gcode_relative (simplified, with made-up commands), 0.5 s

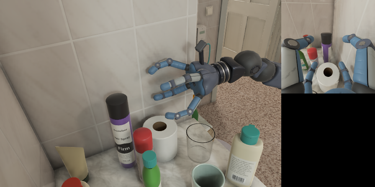R 608 -139 1333, 99 -12 -10, -16 -69 -70, 105, tips 0 -60 146, 61 0 146, 0 61 146, -61 0 146. Base. Camera 806 263 1623, -28 -79 -54, -92 39 -10

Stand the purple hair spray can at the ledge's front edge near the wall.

G91 G1 X59.4 Y-7.0 Z-14.1 A-0.4 B-3.5 C7.7 S95.6
M100 (thumb) 0.0 1.5 0.0
M100 (index) -1.6 0.0 0.0
M100 (middle) 0.0 -1.6 0.0
M100 (ring) 1.8 0.0 0.0
